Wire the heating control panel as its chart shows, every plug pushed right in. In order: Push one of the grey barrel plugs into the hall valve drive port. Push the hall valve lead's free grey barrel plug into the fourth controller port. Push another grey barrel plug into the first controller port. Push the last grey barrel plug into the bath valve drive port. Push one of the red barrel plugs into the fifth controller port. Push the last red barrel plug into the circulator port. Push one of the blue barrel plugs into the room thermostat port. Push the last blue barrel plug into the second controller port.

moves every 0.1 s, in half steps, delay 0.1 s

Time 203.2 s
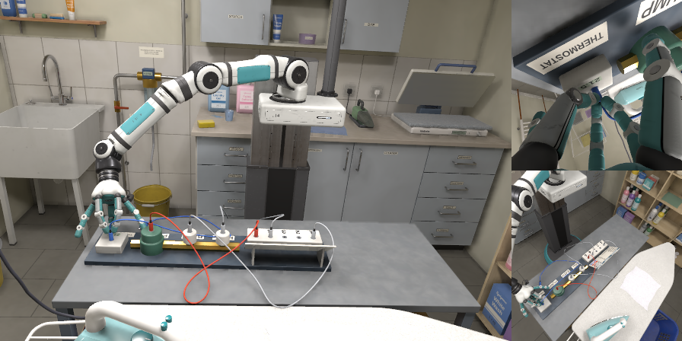C524 R405660487521571432520429432009t500491644i598468641m509511647r491511647l402468641e465559572

R504500502t500485503i512496491m505509500r494509500l488496491
R504498504i510497492m506509501r494509501l490497492
R502496506t500495501m503504500r497504500l493498494
R499496510t500495501m501501500r500501500
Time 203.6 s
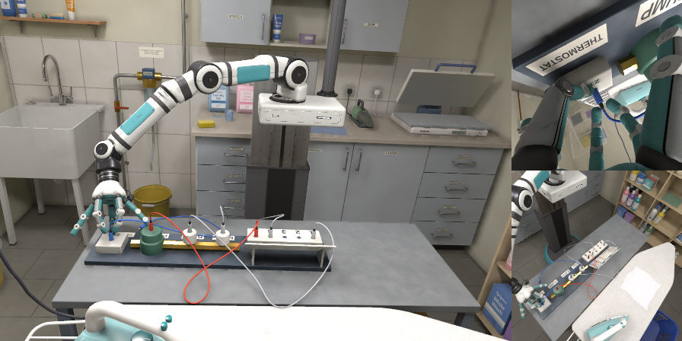C524 R405660487521571433520430432032t500479646i612463630m515520647r485520646l388464630e465558572

R499496512t500495501
R499492514t500495501
R499488518t500495502
R497482520
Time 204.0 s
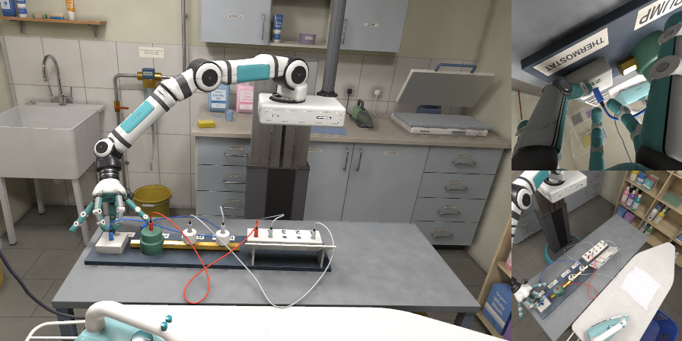C524 R404659490521571433520430432034t500474647i613463629m515520647r486520646l387463629e464556573

R497476520t500501500
R497472516t500503499
R499472512
R502482506
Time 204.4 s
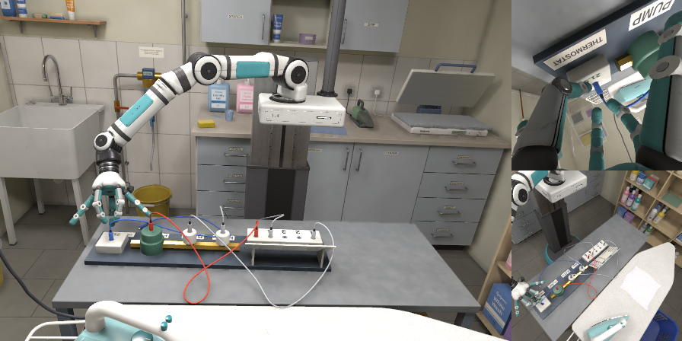C524 R403654493521571433520430432033t500475647i613463629m515520647r486520646l387463629e464550575

R502492502
hold
hold
R501488514500502500500t500501500m499498500r501499500
R500480526498508496500t500501500m499499500r500499500
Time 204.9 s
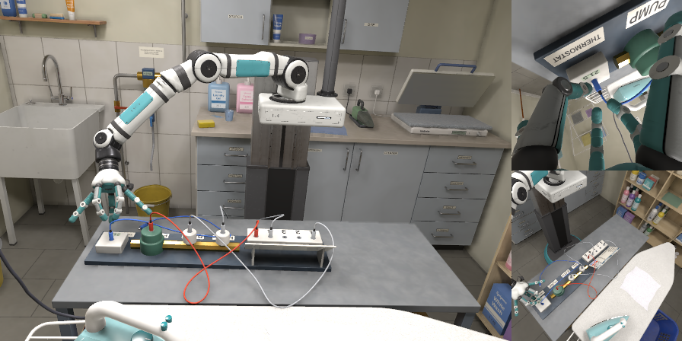C524 R403653493521571433520430432033t500475646i613463629m515520647r486520646l387463629e463548575

R502478530495520490500t500504499i499501501m498497499r502497499l502501502
R504482528489532485500t500501500i499500500m499499500r500499500l501500500
R506484527487540485500l500499500
R508486525489544485500t500503499i499500501m498497499r502498499l501500501
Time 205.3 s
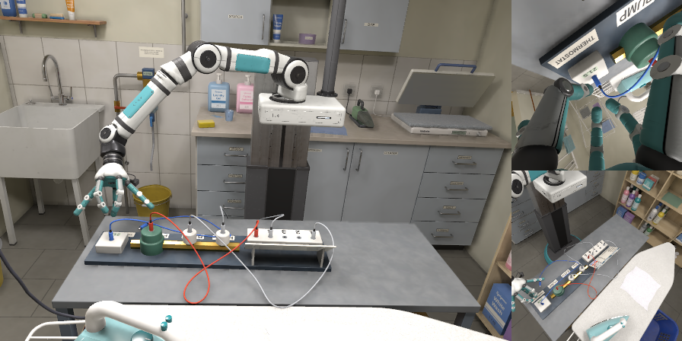C524 R403649499513566426502425434029t500478646i612464630m513518646r487518646l389464630e463538579

R510486525493546485500t500500501i501500499m499499500r501500500l499500499
R510488525495546486500t500501500
R510488523497546486500t500503499i498501502m498497499r502497499l502501501
R511488521497546486500t500501500i501500499m500499500r499500500l499500499
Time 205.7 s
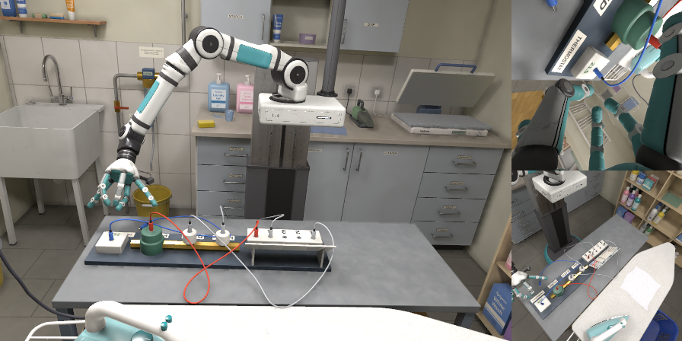C524 R404647504493561421471423443027t500479646i612464629m512517646r488518646l388464630e466527581

R513490519501546488500t500503499i499500501m498498499r501498499l500500501
R513492519503546488500t500498501i501500499m501501501r499500501l498499499
R515490519505546488500r500500501
R515490521505546488500t500498501
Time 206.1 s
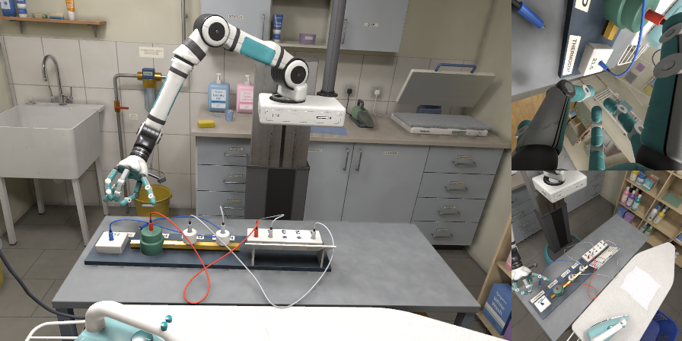C524 R406645508473564428446428457024t500480646i612464630m511516646r488517646l387463629e472518579

R515492519505546486500
R515494519507546484500
R515494517507546484500m500501500
R515494517505546482500
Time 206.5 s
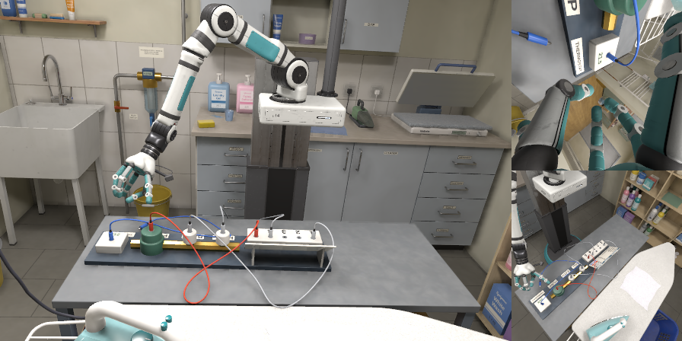C524 R408644513457571444427436476025t500479647i612464629m512516647r488517647l387463629e478511575

R515496517501544480500
R515496517499544480500
R513496515500544478500
R513496515498542476500
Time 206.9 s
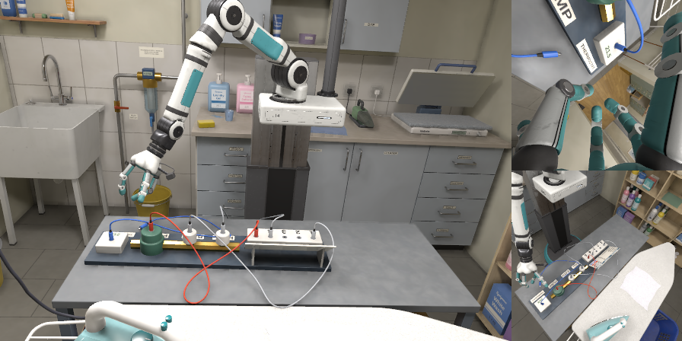C524 R411644516452578460414449503026t500479647i612464629m512517647r488517647l387463629e483507573

R513498515494540473500
R513500515492540473500
R511500517490540473500
R511500515488538473500
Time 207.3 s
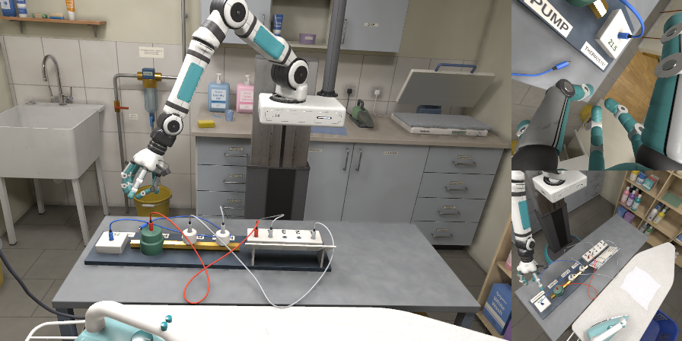C524 R414645519458586470411468532026t500479647i612464629m512517647r488517647l387463629e484505573

R511500515488534475500
R511502513486530477500
R509502513484532477500
R509504513482534475500
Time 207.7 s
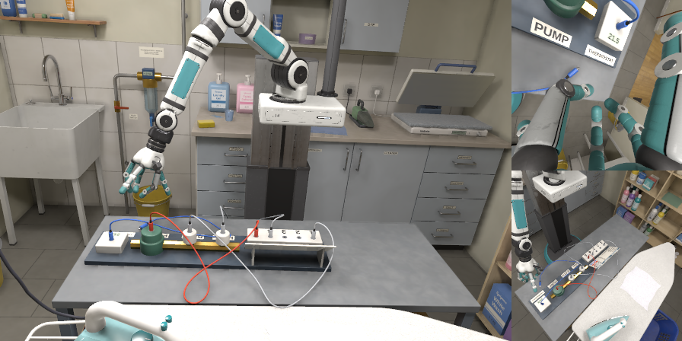C524 R416645522467590471418489557026t500479647i612464629m512517647r488517647l387463629e483505575

R511504513480534473500
R513504513478534472500
R513506515478534474500
R511506513478534474500
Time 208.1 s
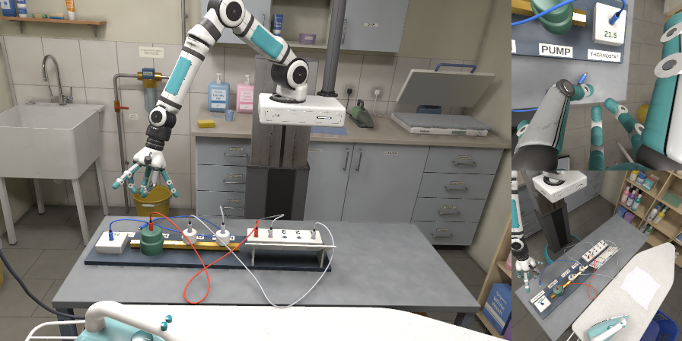C524 R419647524478591464436514576026t500479647i612464629m512517647r488517647l387463629e480506578

R511506513476534476500
R513508511476534476500
R513510511476536476500
R513512511475536478500
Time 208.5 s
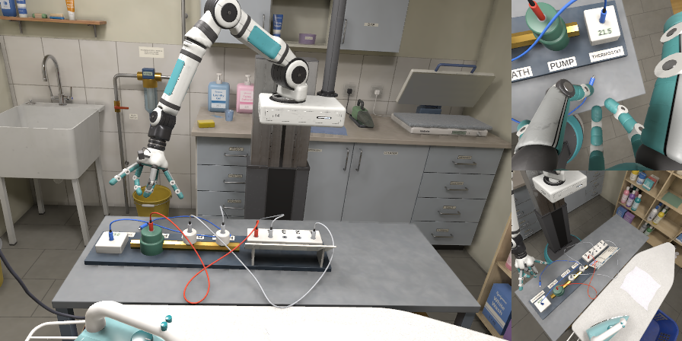C524 R421649526483587453463538584026t500479647i612464629m512517647r488517647l387463629e477507581

R513514511475536480500
R513514509475536480500
R514514507475538482500
R514518507477538484500
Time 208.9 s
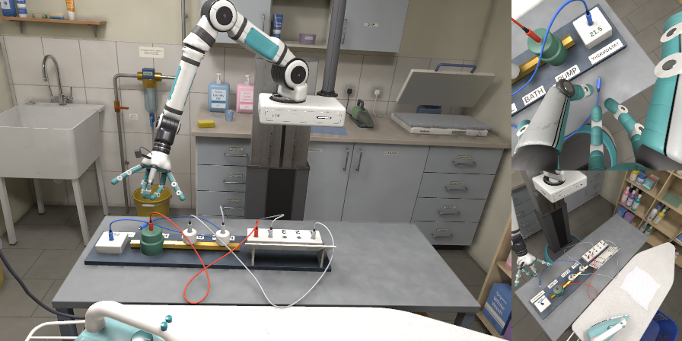C524 R423652528482580443494557582026t500479647i612464629m512517647r488517647l387463629e474510583

R514522505477540486500
R514526505477542488500
R512528503481540491500
R510530499484536495500
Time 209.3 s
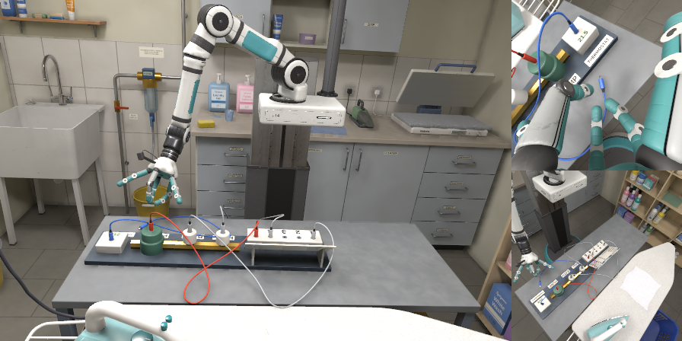C524 R426657528471572437524569568026t500479647i612464629m512517647r488517647l387463629e471516581

R506526496490528497500
R506522498494516500500
R504512500
R502506502500502500500
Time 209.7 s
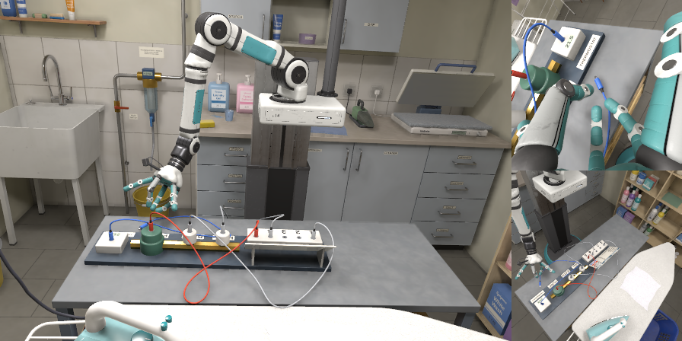C524 R427663528461568438536573558026t500479647i612464629m512517647r488517647l387463629e470521578

hold
hold
R502498500
R496502494
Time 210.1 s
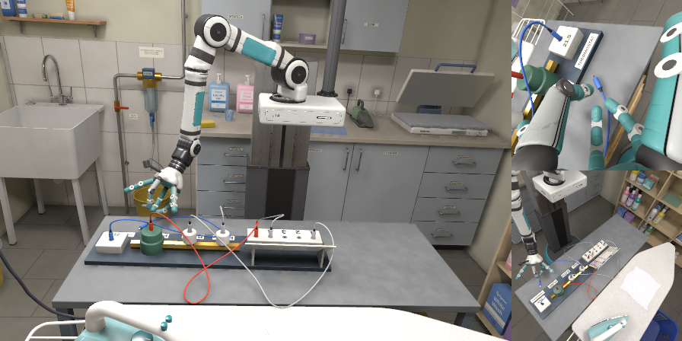C524 R426664528461568438537573558026t500479647i612464629m512517647r488517647l387463629e470521577

R493506485
R488514475500502500500
R484518471
R488520477
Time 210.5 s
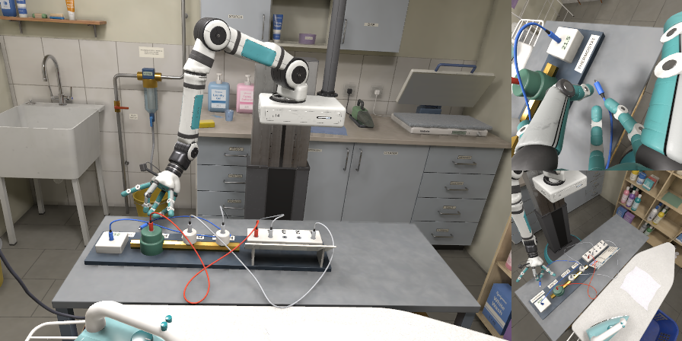C524 R423667523461568439537573557026t500479647i612464629m512517647r488517647l387463629e470525575

R495520490
R498514498
R500508500
R498504496
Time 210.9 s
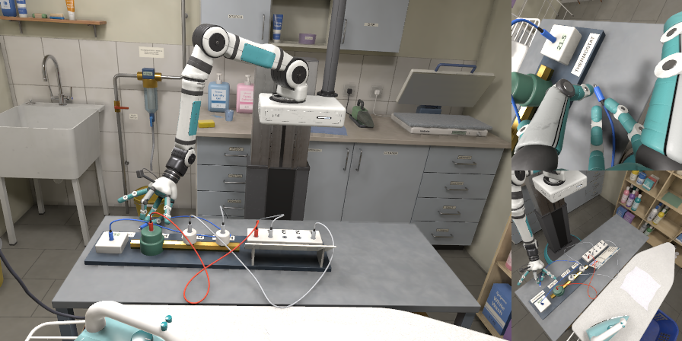C524 R422670521461568439537573557026t500479647i612464629m512517647r488517647l387463629e469529573

R498502494
R498502494
R498504496t500502500m499498500r501499500
R500506500t500506500m497495500r503496500
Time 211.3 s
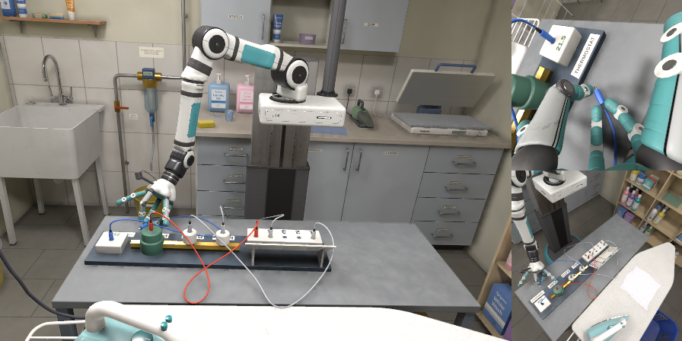C524 R421672519461568439537573557024t500479647i612464629m512516646r488516646l387463629e469531572

R504510504t500509500r505494500
R504508504t500505500m497497501r503497501
Rt500506500m498500501
R502502502t500502498i499500501m498501499r502501499
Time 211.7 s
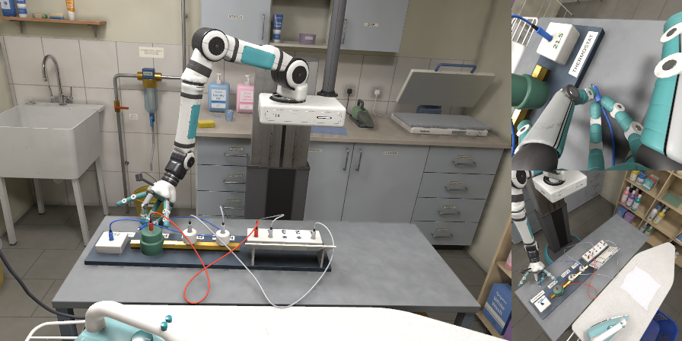C524 R422673520461568439537573557011t500487647i612464629m510509646r490510646l387463629e469532572

Rt500504497i497501503m496499498r503499498l503501502
Ri495501504l505502504
R502498502t500503499i494502505m496498499r504499499l506502505
R502496500i494502505m496499499r504499499
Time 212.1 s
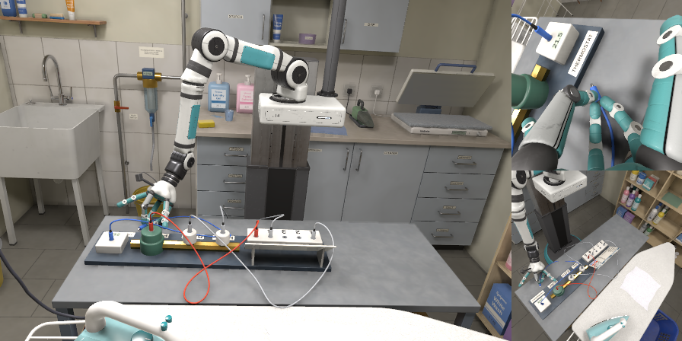C524 R422673520461568439537573558007t500491644i608465633m509508645r491509645l395466636e469532572

R502494500i495502504l500501500
Ri495502504l498500499
R502494502i494502504
R502492502t500501499i495502504m496499498
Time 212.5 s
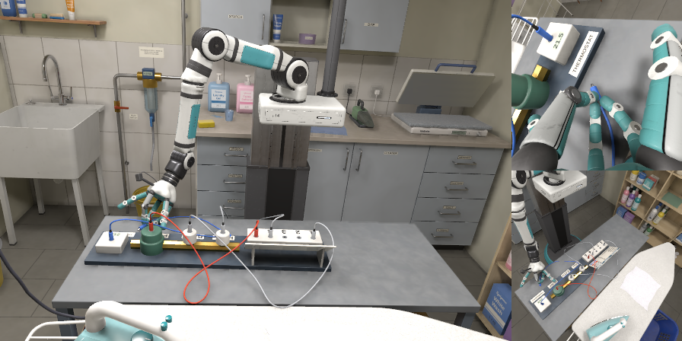C524 R422672520461568439537573557006t500492644i602467638m509508646r491508646l397467637e469531572

R502492502i496501503l499499499
R502488502t500501500
R502482502m496499499
R502476502
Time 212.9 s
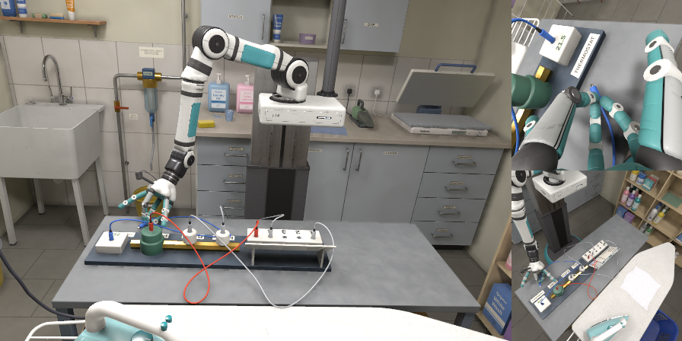C524 R422670520461568439537573557005t500493644i599468640m509508645r491508646l396466637e470529573

R502470502
R502466500r504498499l501500500
R502470500
R502480502m496498498r505498498l501501501
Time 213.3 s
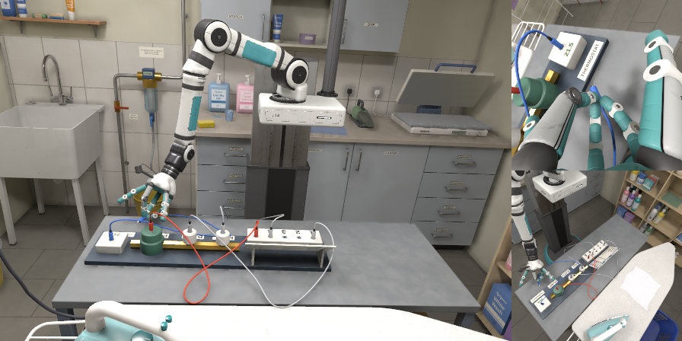C524 R422664520461568439537573557004t500493644i598468641m509508646r491508646l397466637e471524574

R502492502l504502503
Rt500501500
Rl502500501
R502494502l501500500
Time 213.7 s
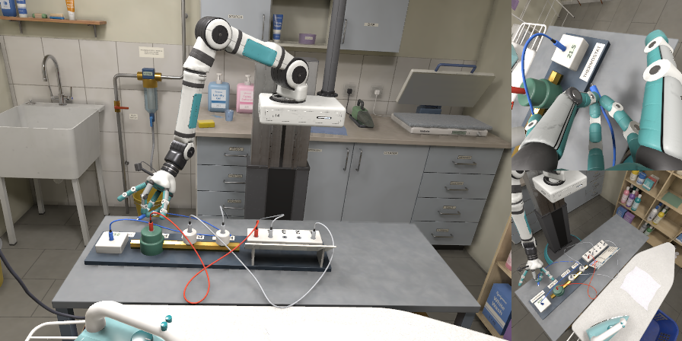C524 R422663520461568439537573557003t500494644i598468641m509507646r491508646l400468640e472523574

R504480502498500502500l501500500
R506458500l502501501
R520426499498498504500
R536400495498494506500
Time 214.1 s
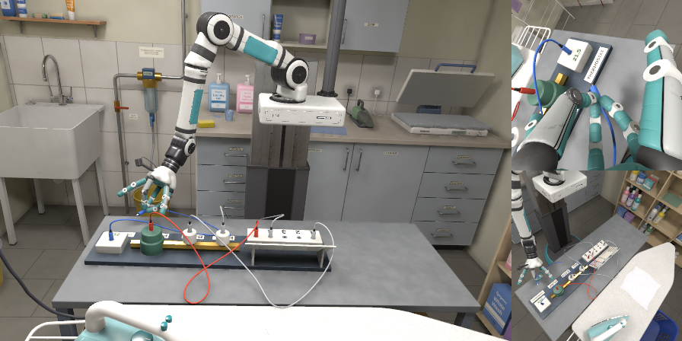C524 R423654520460567438536574557003t500494644i598468641m509507646r491508646l401468640e475515575

R557394492502488506500
R573402489506480504500
R581420486514472505500
R581436486520466507500
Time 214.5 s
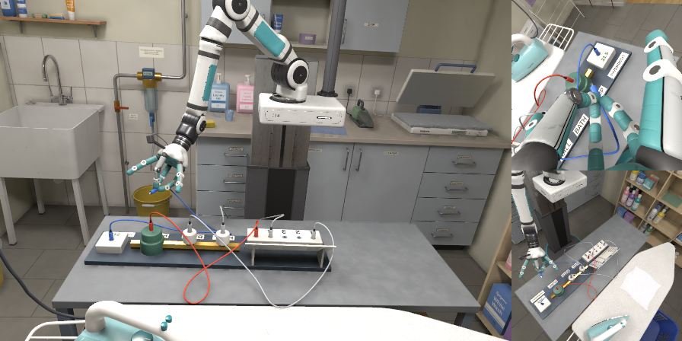C524 R438634517466568436524573564003t500494644i598468641m509507645r491508646l402468640e489496579

R575450485521462510500
R569460487521462512500
R565468487521464512500
R563474486523464514500
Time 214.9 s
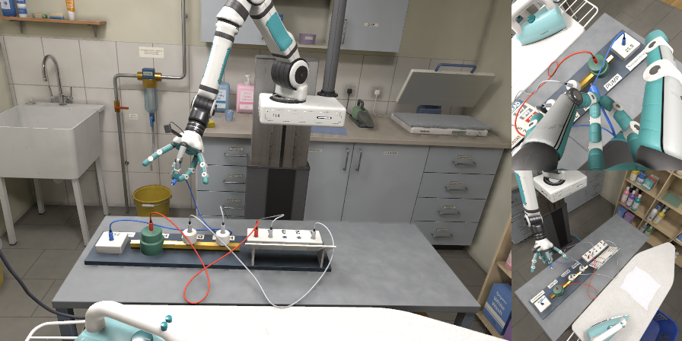C524 R454625514477576440498562579003t500494644i598468641m509507645r491508646l402468640e502486582

R561478486523464516500
R559482488521466516500
R555484490519466515500
R553486490519466517500
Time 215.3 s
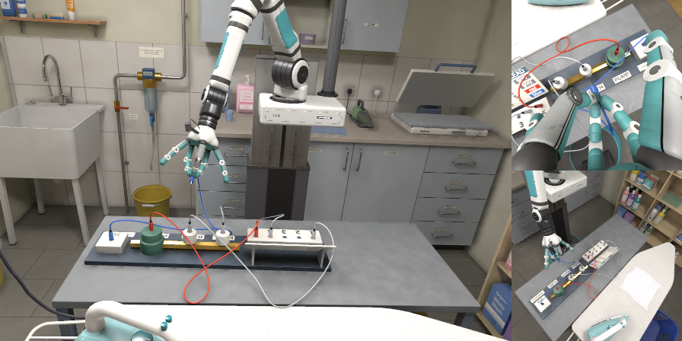C524 R467621511482583447470546583003t500494644i598468641m509507645r491508646l402468640e512481583

R553488488519466519500
R553490488519466519500
R551494492519466519500
R551494492519466521500
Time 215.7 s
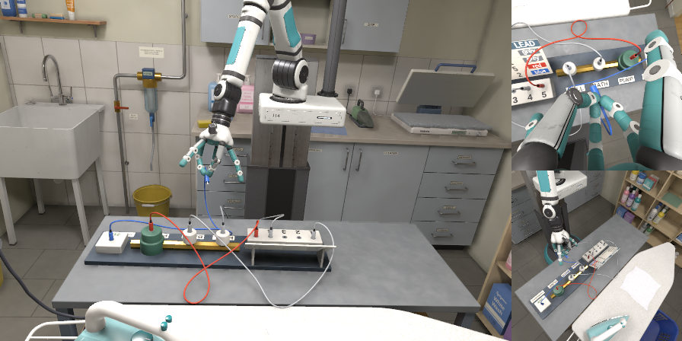C524 R478619508481587455443528577003t500494644i598468641m509507645r491508646l402468640e519478583

R551496492517466521500
R549496491515466521500
R549496491514466523500
R549498491514468523500
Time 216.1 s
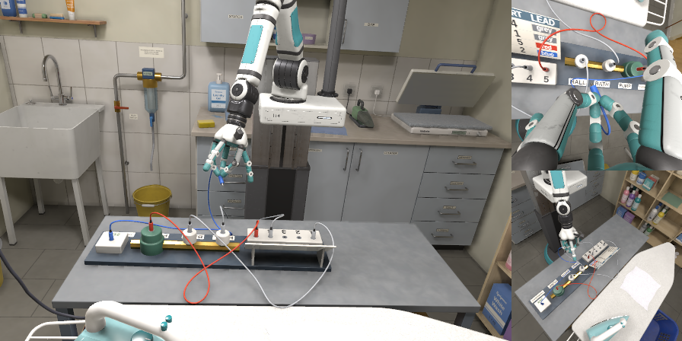C524 R489618506477589460421507562003t500494644i598468641m509507645r491508646l402468640e526477582

R549500493514468523500
R547502493512466525500
R547502493510466525500
R547504493510466525500
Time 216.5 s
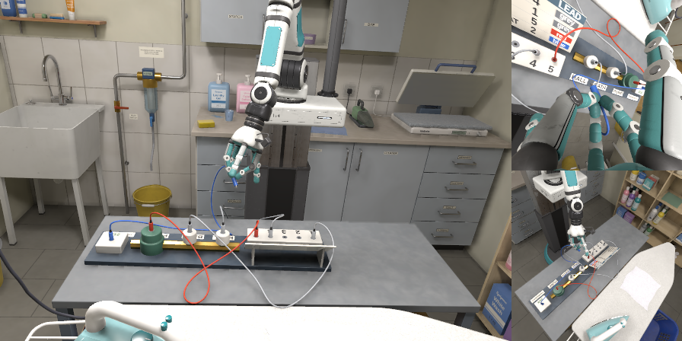C524 R499618504470587462409486539003t500494644i598468641m509507645r491508646l402468640e532477580

R546504495510466525500
R548504495508466525500
R548504495508466525500
R546506495506466525500
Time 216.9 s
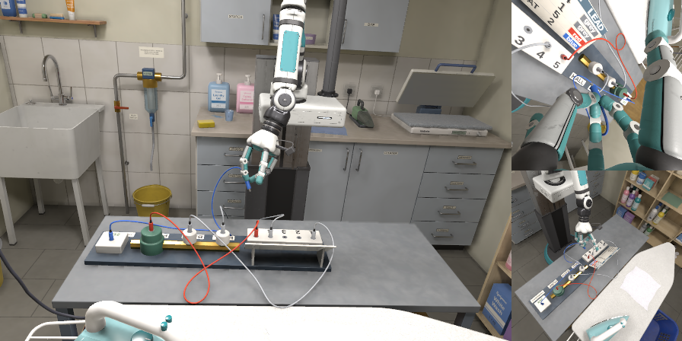C524 R510620502463584460407465513003t500494644i598468641m509507645r491508646l402468640e537478577

R546510495506466525500
R548512495506466525500
R548512495504464524500
R548514497502464524500
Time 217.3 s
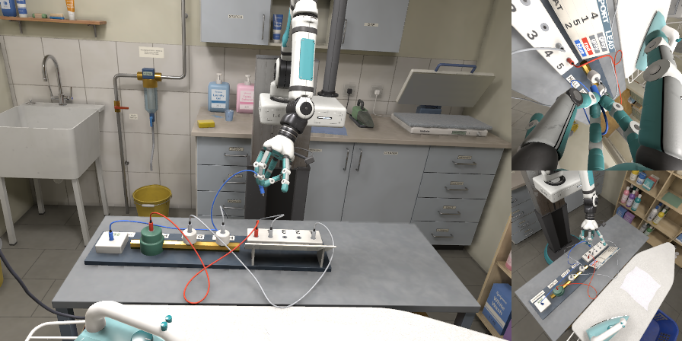C524 R521622501459578453415448487003t500494644i598468641m509507645r491508646l402468640e544480572

R548516499502464524500
R550518498502464524500
R550520498500462522500
R550524498500462522500
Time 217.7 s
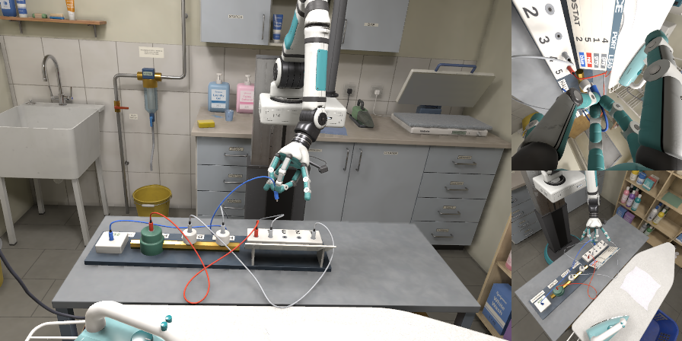C524 R532626499460571442433434465003t500494644i598468641m509507645r491508646l402468640e551485567

R552532500500462522500
R554538500501462520500
R552550502501462518500
R548560503501462518500
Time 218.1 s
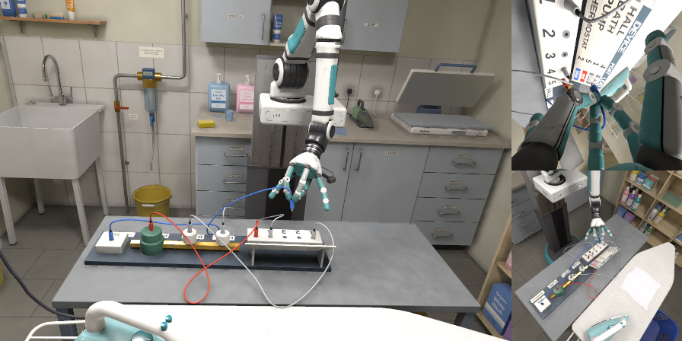C524 R544635499467566432457426449003t500494644i598468641m509507645r491508646l402468640e560494558

R536572507503466516500
R519578509503472514500
R505562510501482510500
R497538510502492506500
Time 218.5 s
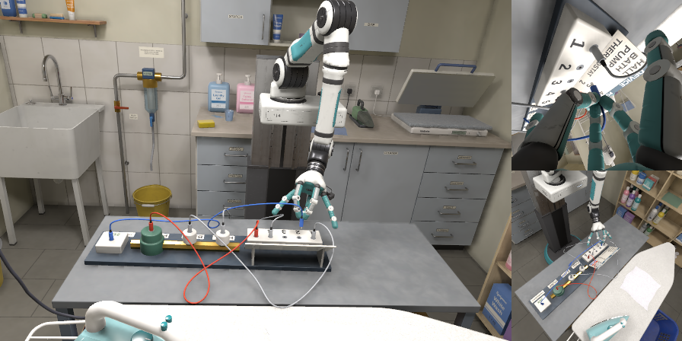C524 R550651500474564427477423440003t500494644i598468641m509507645r491507646l402468640e566509547

R496516506502496502500
hold
hold
hold
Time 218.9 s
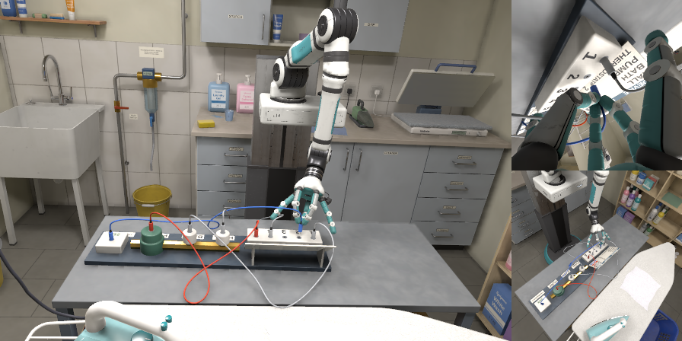C524 R550653500475564428479423439003t500494644i598468641m509507645r491507646l402468640e566511545

hold
hold
R494498502
hold
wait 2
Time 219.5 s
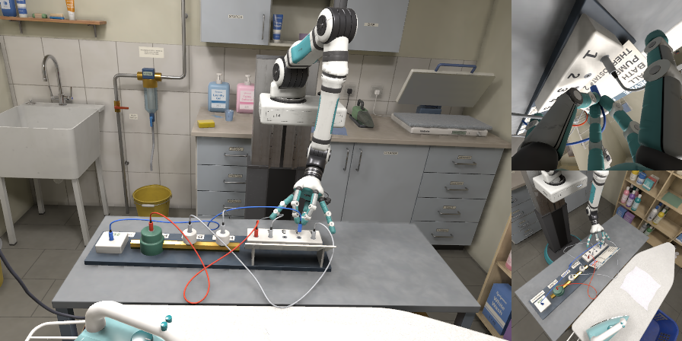C524 R549653500475564428479423439003t500494644i598468641m509507645r491507646l402468640e565511545

R498500500506502500500
R500502498512502499500
R500504498514500499500
R498508500514500499500
R500508500510500499500
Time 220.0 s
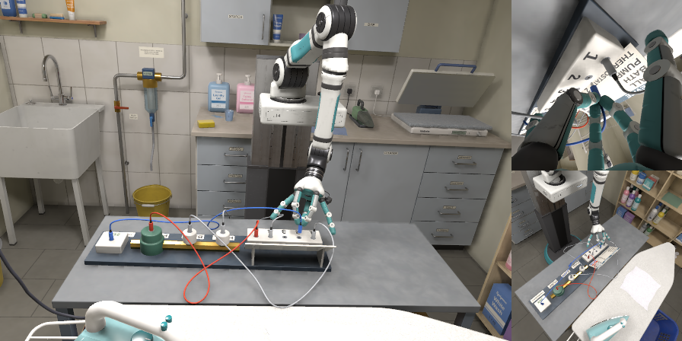C524 R549654500474570433479429433003t500494644i598468641m509507645r491507646l402468640e564508546

R500504500
R498502502
hold
hold
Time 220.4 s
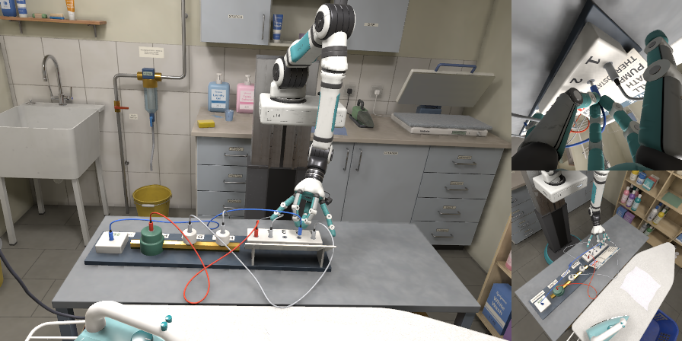C524 R550656499475572436478431431003t500494644i598468641m509507645r491507646l402468640e563509546

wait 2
R498500500
R498502500
R498504502
R498506504498500498500
